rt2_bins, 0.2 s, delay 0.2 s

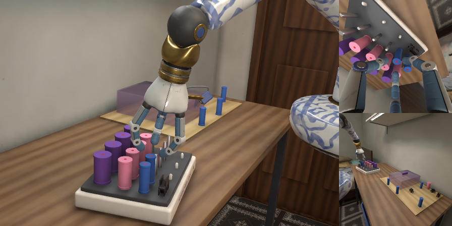R 405 538 135, 22 3 -98, -41 91 -6, 37, tips 0 -27 147, 23 13 146, -23 13 146. Base. Camera 36 1164 445, 45 -84 -31, -87 -49 6

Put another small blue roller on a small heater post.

0 135 92 134 130 129 115 186 128 128 128 128 128 128 128 128 128 128 128 128
